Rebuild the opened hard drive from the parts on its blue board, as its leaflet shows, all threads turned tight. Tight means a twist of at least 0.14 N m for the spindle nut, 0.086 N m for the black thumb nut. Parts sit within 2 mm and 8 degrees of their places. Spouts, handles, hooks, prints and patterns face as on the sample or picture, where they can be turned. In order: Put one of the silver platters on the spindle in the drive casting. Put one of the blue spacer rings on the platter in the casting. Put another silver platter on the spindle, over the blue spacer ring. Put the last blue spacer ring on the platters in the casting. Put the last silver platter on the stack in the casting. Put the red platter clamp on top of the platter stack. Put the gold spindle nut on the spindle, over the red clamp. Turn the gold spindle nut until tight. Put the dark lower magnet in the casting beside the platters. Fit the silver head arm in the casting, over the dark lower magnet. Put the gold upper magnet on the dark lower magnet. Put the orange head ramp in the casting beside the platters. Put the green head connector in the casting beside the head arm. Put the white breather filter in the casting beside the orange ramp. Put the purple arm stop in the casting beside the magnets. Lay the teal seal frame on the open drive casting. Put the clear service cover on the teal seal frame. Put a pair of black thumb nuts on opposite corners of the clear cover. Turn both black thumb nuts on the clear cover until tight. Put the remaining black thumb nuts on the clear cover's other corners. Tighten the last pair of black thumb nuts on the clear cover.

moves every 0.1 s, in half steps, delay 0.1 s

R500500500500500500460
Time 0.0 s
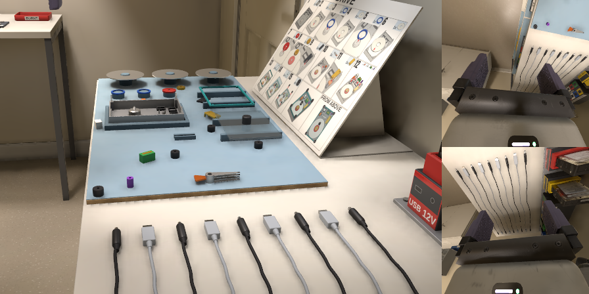C524 R540507377500600500598500520094e602488331 L439521389500600500598500520094e398480318

R480514498500500500460e499498512 L497504488500504500500
R451536493500500500460e493494533 L495510470500510500500
R430556484e479502530 L489522445500520500500
R426568477500500500460 L485530421500530500500
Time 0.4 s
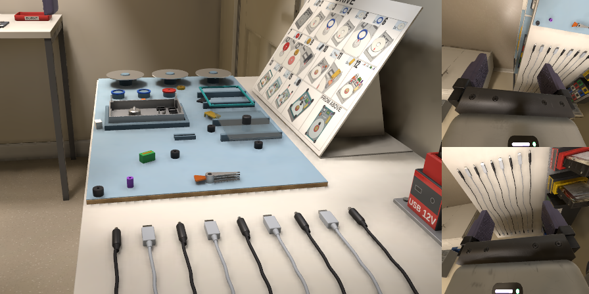C524 R532514376501600500598499520081e600488336 L438523383500600500599500513094e394480313

R430580460500500502460 L480538397500538500500
R438590443 L477542386500542500500
R457596428 L479546381500544500500
R476596416500500500500 L479546379500544500500
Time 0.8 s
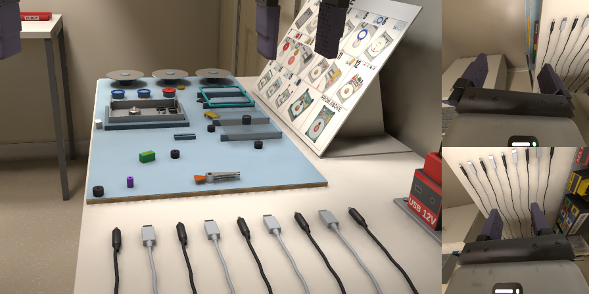C524 R519533365500600500598500520045e591494328 L434532360500600501598500482094e384476295

R497594408 L479544379498544500500
R515588404e519502420 L479544379498544500500
R524574411 L479544381500544500500
R525558425 L479544379500544500500
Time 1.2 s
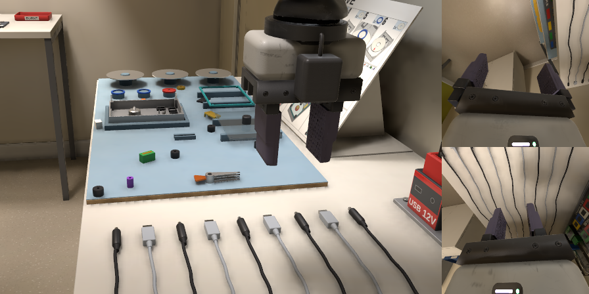C524 R520552345500600500598500520041e594494312 L429541334499600500587501451094e375467280

R521540448 L479544381500544500500
R515524468 L479546381500544500500
R507512485 L477546382500542500500
R502504496 L477544382498542500500
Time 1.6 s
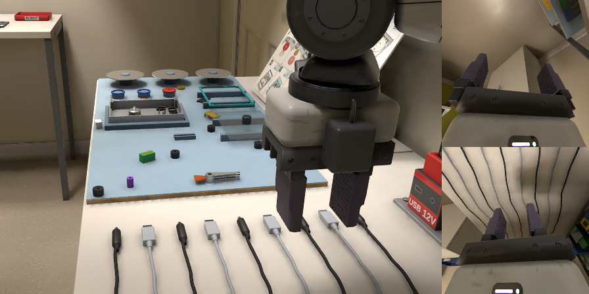C524 R524558337500600500598500520041e597493307 L424551308500600501567501426094e370458269

L480538393498540500500
L486532411500534500500
L488524437500522500500
L492514463500514500500
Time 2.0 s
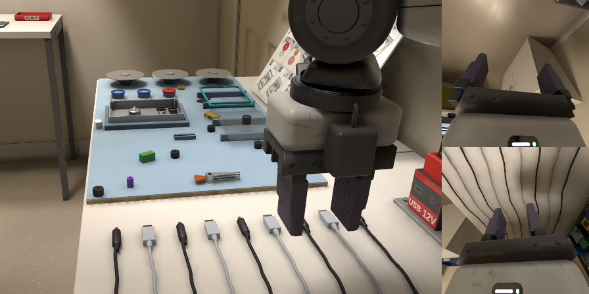C524 R524558337500600500598500520041e597493307 L421558288500600500547500411094e369454263

L496506482
hold
hold
hold
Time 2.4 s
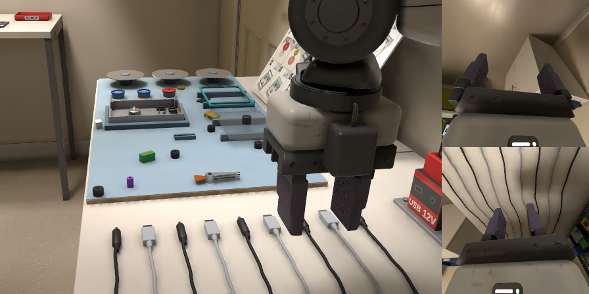C524 R524558337500600500598500520041e597493307 L420559286500600500544500410094e369454262

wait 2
E510503
E535510
E568519
E596527
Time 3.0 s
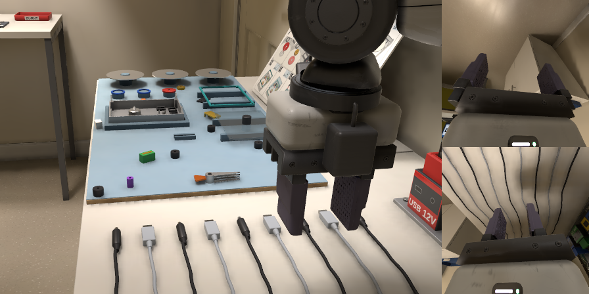C524 R524558337500600500598500520041e597493307 L420559286500600500544500410094e369454262

E609531
E602529
E576521
hold
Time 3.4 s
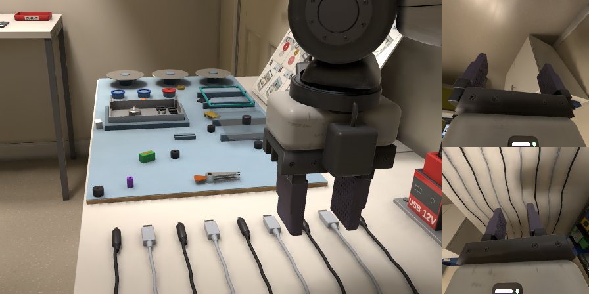C524 R524558337500600500598500520041e597493307 L420559286500600500544500410094e369454262

hold
hold
hold
hold
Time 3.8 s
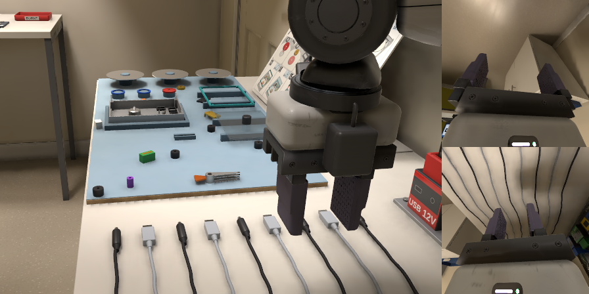C524 R524558337500600500598500520041e597493307 L420559286500600500544500410094e369454262

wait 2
B501500499
B503500495
B506500488
B509500482
B512500476
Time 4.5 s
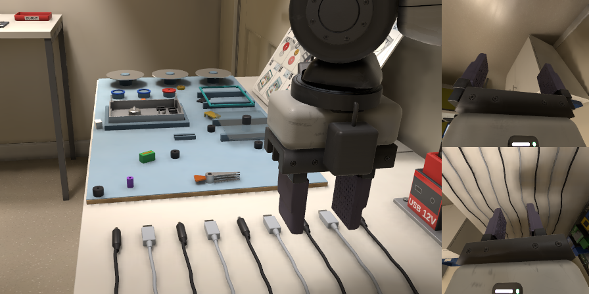C524 R524558338500600500598500518041e597493306 L420559290500600500542500409094e368454269

B516501470
B520501464
B524502458
B528503452
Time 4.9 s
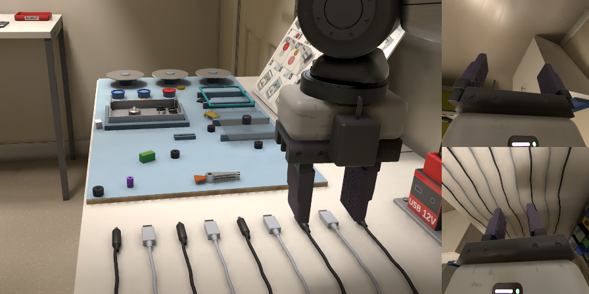C524 R527558343500600500600500508041e597493304 L419559305500600500533500406094e365454291

B531504448
B535507443
B539509438
B543511434
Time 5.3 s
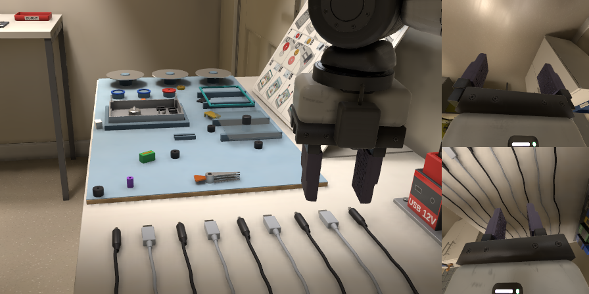C524 R531558353500600500600500492041e593493303 L418559332500600500518500402094e362454329

B546515430
B549519427
B551522424
B553527421
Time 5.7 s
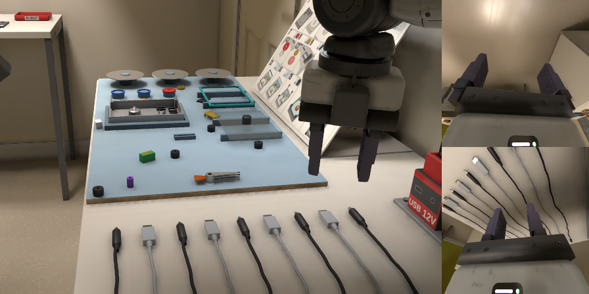C524 R535558366500600500596500471041e584493305 L420559370500600500496500400094e364454380

B554532418
B554536416
B553540415
B552545414
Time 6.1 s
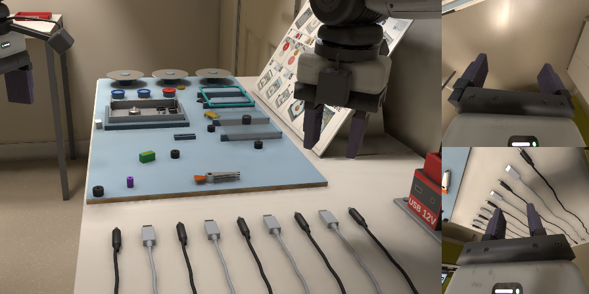C524 R537558383500600500586500449041e568493311 L426559415500600501472501404094e374454439

B550549414
B546552414
B542554414
R499500498 B538556415
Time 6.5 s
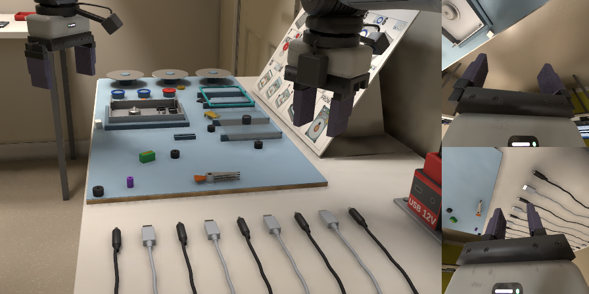C524 R535558400500600500570500428041e546493322 L437559459500600501448501414094e391454495

B534557416
B529556417
B524556419
B519554422
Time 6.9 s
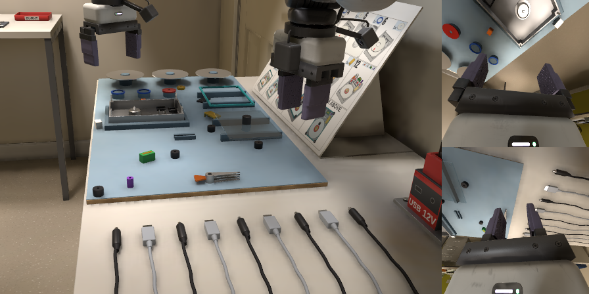C524 R531558414500600500550500413041e522493336 L450559496500600501429501430094e414454542

B515551426
B511548429
B508546432
B505542436
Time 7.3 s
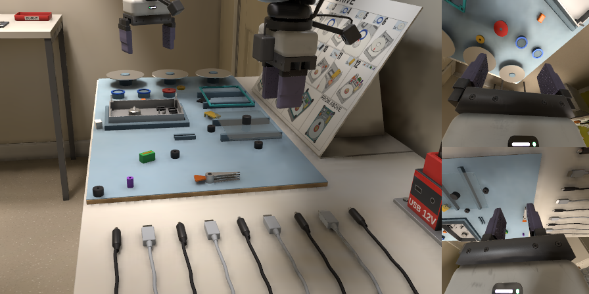C524 R524558425500600500529500404041e498493350 L464559523500600500415500447094e438454574

B502537441
B500533446
B500529451
B499526456
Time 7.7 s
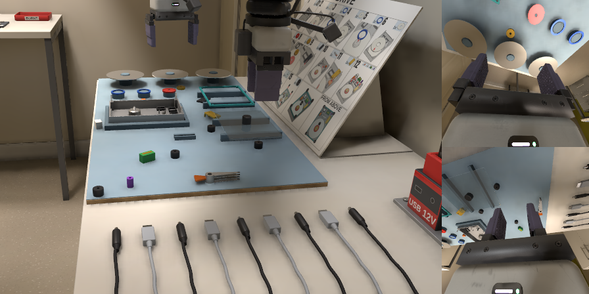C524 R518558432500600500513500401041e480493362 L475559538500600500407500463094e457454593

B497521462
B497518468
B498514473
B498511479
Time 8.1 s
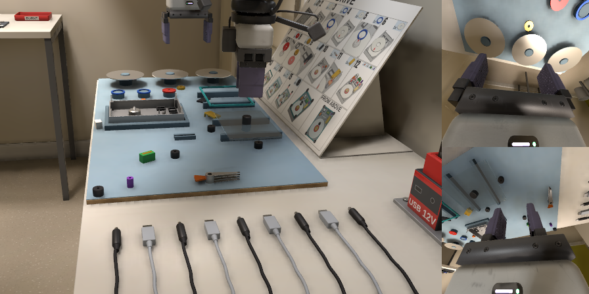C524 R513558435500600500502500400041e469493369 L482559546500600500404500473094e469454601

B499507486
B499504492
hold
hold
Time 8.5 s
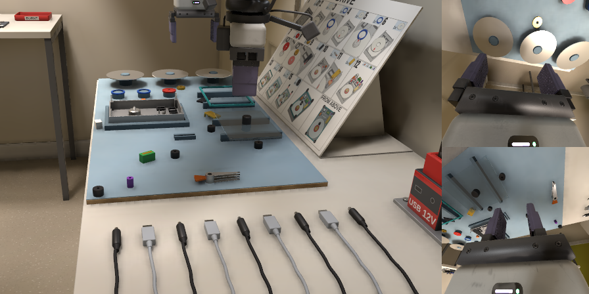C524 R512558436500600500498500400041e466493371 L485559548500600500403500477094e473454603

hold
hold
hold
hold
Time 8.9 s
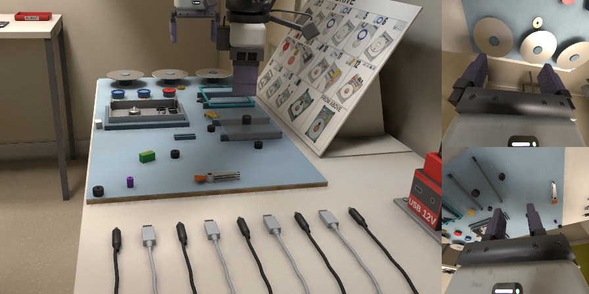C524 R512558436500600500498500400041e466493371 L485559548500600500403500477094e473454603

hold
L484502499
L463506499
L435512499
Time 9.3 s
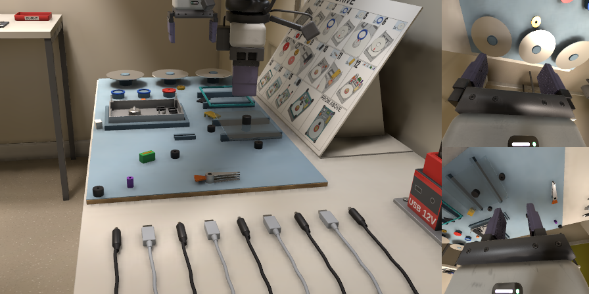C524 R512558436500600500498500400041e466493371 L481560548500600500403500477094e471454603

L415518499500502500500
L398522498
L392526498500502500500
L390532498
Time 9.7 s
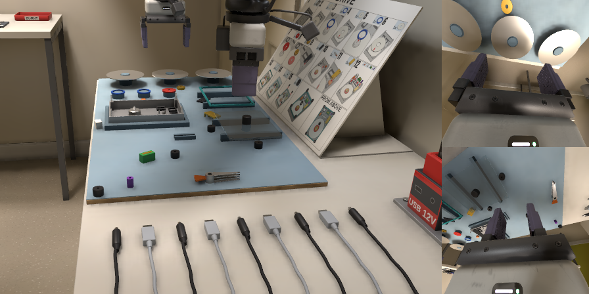C524 R512558436500600500498500400041e466493371 L461564548500600500402500478094e462456601

L394536499500502500500
L413538498
L435538499
L465532500
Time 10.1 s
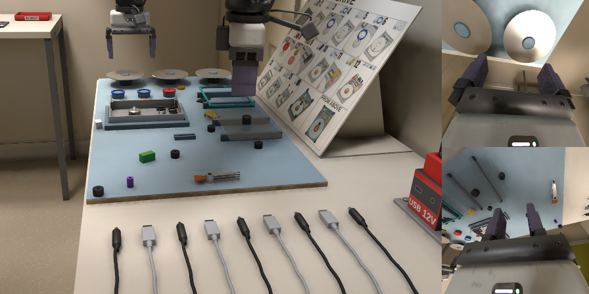C524 R512558436500600500498500400041e466493371 L442573548501600500402501479094e451460594

L484522499499500502500
L496510501
hold
L500500500
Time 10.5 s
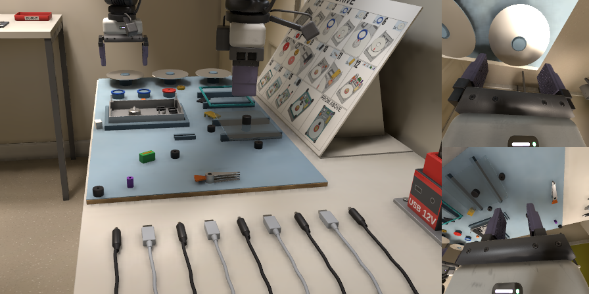C524 R512558436500600500498500400041e466493371 L440575548500600500402500479094e450462593

hold
L502502501
L502514501
L500528500
L501528496
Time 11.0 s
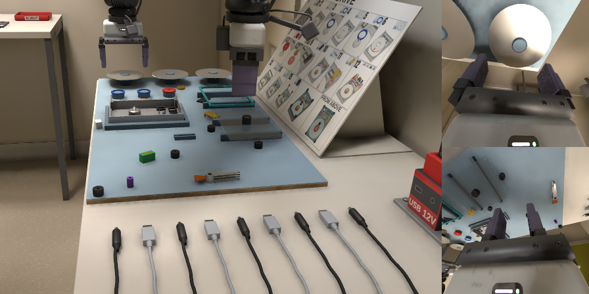C524 R512558436500600500498500400041e466493371 L440579548500600500402500479094e450464591

L502518492
L503508490
L503502490
hold
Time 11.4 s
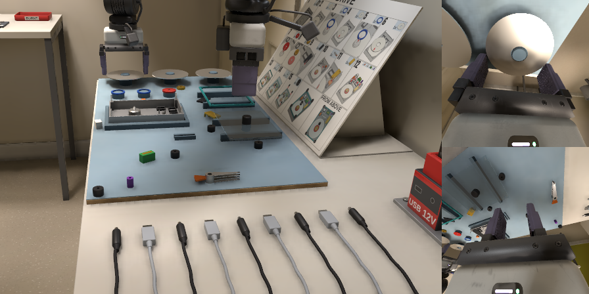C524 R512558436500600500498500400041e466493371 L441581546500600500402500479094e449466589

hold
hold
L498500499500500500481
hold
hold
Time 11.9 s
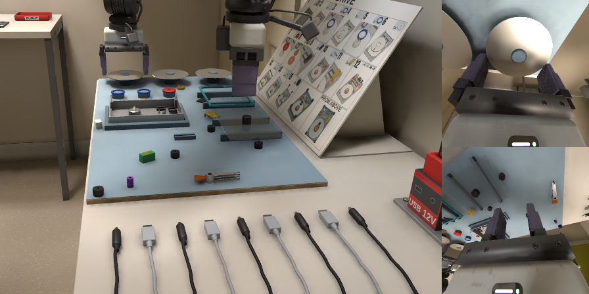C524 R512558436500600500498500400041e466493371 L441581546500600500402500479094e449466589

hold
hold
hold
L500498500
L501486498
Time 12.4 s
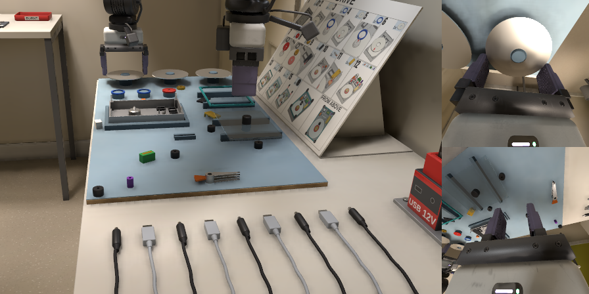C524 R512558436500600500498500400041e466493371 L441581546500600500402500479091e449466589

L502472492
L509468463499500502500e511498505
L519472424499500504500
L529482390499498504500
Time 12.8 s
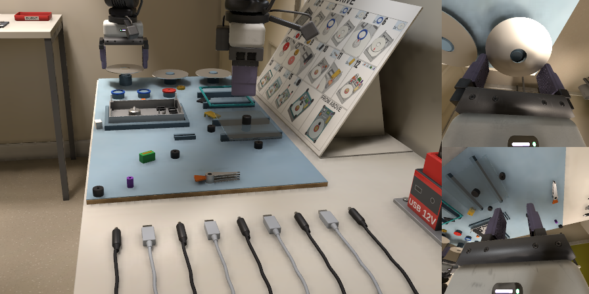C524 R512558437500600500498500400041e466493371 L443575538499600500402498479091e451466589

L532492376498498506500
L533498372498498508500
L533502372498496508500
L533504372498496506500
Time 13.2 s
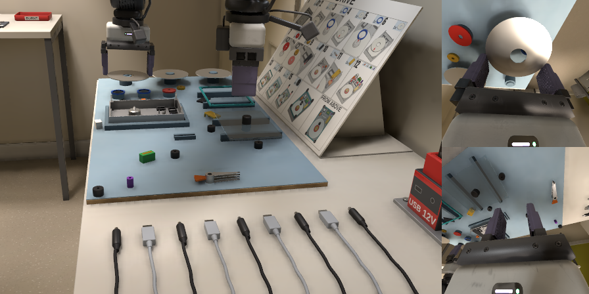C524 R512558436500600500498500400041e466493371 L450574511494600498403493477091e451478576

L531508371498498506500e512562412
L528510387498498506500
L525510411498498506500
L516510442
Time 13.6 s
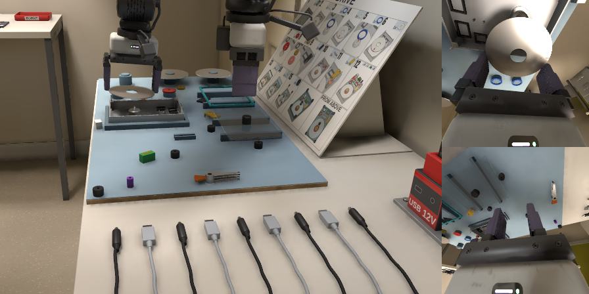C524 R512558436500600500498500400041e466493371 L455576487489599497404489475091e453489559

L509510465
L502506486
L501502496
hold
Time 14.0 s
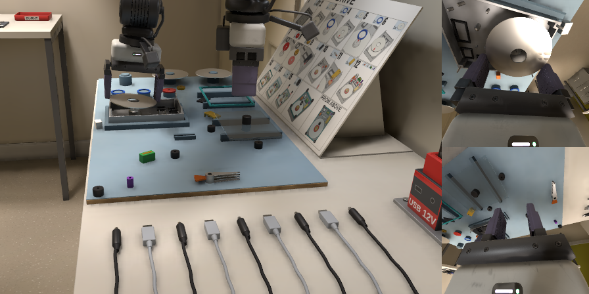C524 R512558436500600500498500400041e466493371 L457577482489599497404489475091e454491554

hold
L502508501
L501514502
L502512501
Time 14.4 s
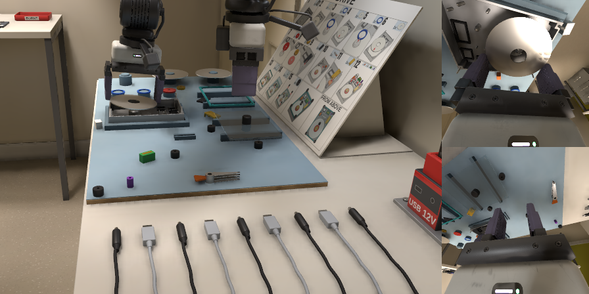C524 R512558436500600500498500400041e466493371 L457579482489599497404489475091e454491554

L500508500
L500506500
L500506500
L500508500
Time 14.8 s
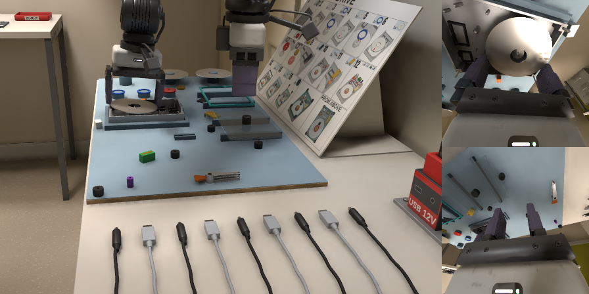C524 R512558436500600500498500400041e466493371 L457580482489599497404489475091e454492553

L500508500
hold
hold
hold
L500500500499500502510
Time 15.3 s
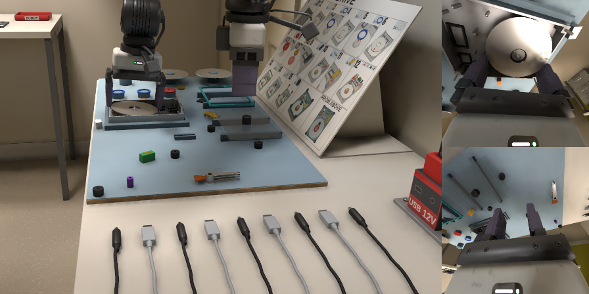C524 R512558436500600500498500400041e466493371 L457581482489599497404489475091e455492552

hold
L500500500
hold
hold
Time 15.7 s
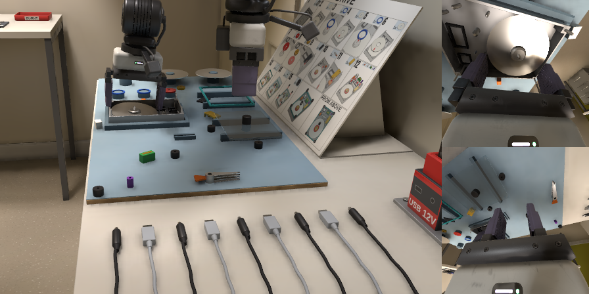C524 R512558436500600500498500400041e466493371 L457582482488599497404488475094e455492552

hold
hold
hold
L500484500
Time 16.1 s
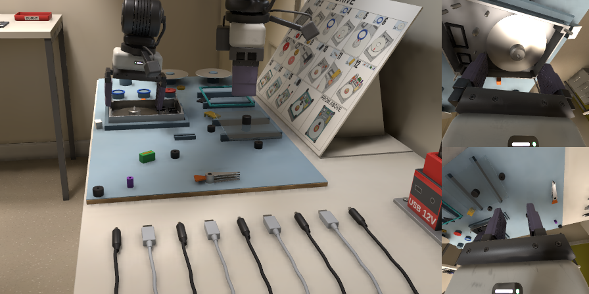C524 R512558436500600500498500400041e466493371 L457581482488599497404488475094e455492552

L498466506501498498500
L484454531503494497500
L469454560504488493500
L456476589505482491500
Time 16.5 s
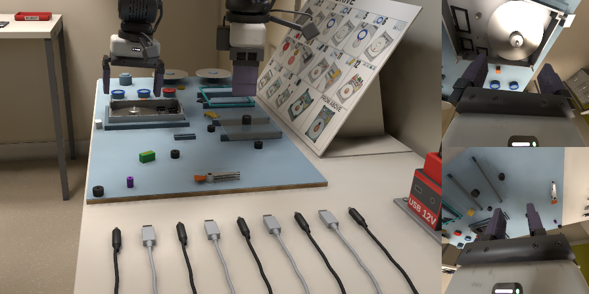C524 R512558436500600500498500400041e466493371 L454573488491600498405491471094e450487561

L449504604504478489500
L454520595504478489500e472456552
L463526574503484490500
L480524546502490494500
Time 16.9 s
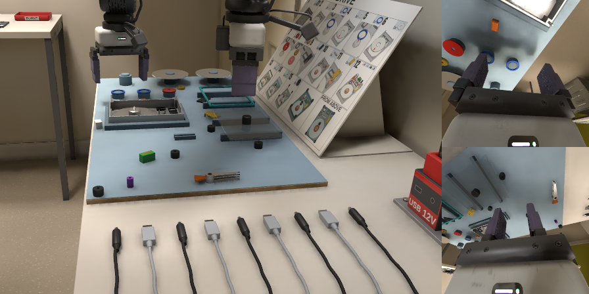C524 R512558436500600500498500400041e466493371 L444576508499600500410499457094e444478572

L488518526
L495508509500498500500
hold
hold
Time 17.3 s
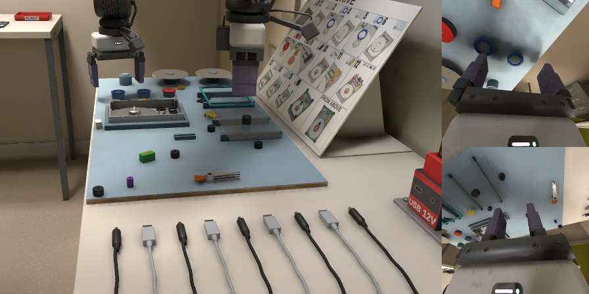C524 R512558436500600500498500400041e466493371 L443578511500600500411500455094e443477572

hold
L500500500500500500460
L500502500500500500460
L500502500500500500460
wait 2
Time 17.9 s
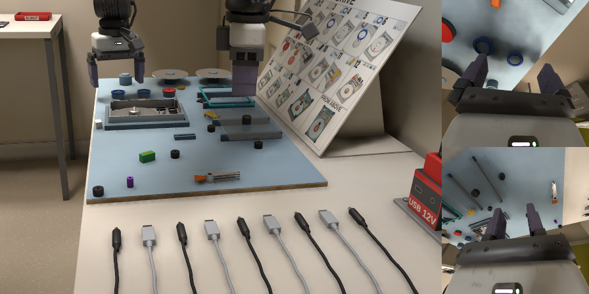C524 R512558436500600500498500400041e466493371 L443578511500600500411500455087e443477572

L500498500500500500460
L500498500500500500460
L500500500500500500468
hold
